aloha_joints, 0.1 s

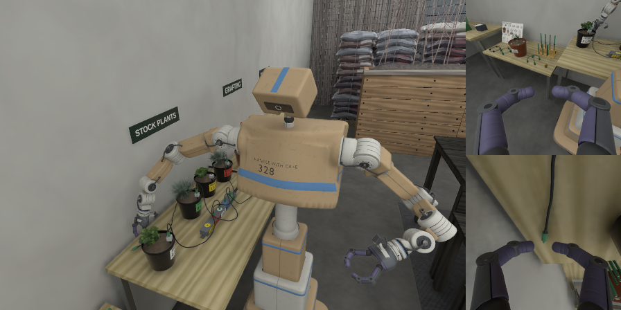R joints -4 72 -31 62 -31 -5 -5, 258 -700 52, 28 -21 -94, 36 93 -10, 26, tips 0 -22 130, 0 21 131. L joints -26 43 30 122 -69 15 126, 292 272 272, 45 -78 -43, -87 -50 0, 26, tips 0 21 130, 0 -21 131. Torso joints 656. Base. Camera 984 224 983, -82 -40 -42, -42 91 -5
[-0.457, 0.746, 0.524, 2.129, -1.201, 0.255, 2.201, 0.20, 0.000, 0.021, 0.130, 0.000, -0.021, 0.131, -0.070, 1.256, -0.539, 1.076, -0.535, -0.085, -0.091, 0.21, 0.000, -0.022, 0.130, 0.000, 0.021, 0.131, 0.656, 0.000, 0.000, 0.000]

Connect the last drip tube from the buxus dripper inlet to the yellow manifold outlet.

[-0.458, 0.745, 0.525, 2.129, -1.200, 0.255, 2.201, 0.20, 0.000, 0.022, 0.130, 0.000, -0.021, 0.131, -0.067, 1.251, -0.541, 1.071, -0.531, -0.088, -0.095, 0.21, 0.000, -0.022, 0.130, 0.000, 0.021, 0.131, 0.656, 0.000, 0.000, 0.000]
